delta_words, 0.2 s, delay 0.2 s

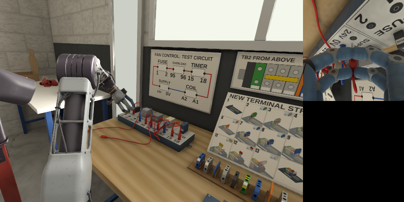R -97 352 851, 67 75 0, 2 -2 100, 0, tips 19 -6 130, 18 3 130, -18 8 131, -18 -10 131. Base. Camera 1246, 2 32 95, 100 -5 0

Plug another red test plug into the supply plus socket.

R right 6 down 3 away 2 tipright 1 open 1t500516488i500474479m500473477r500527479
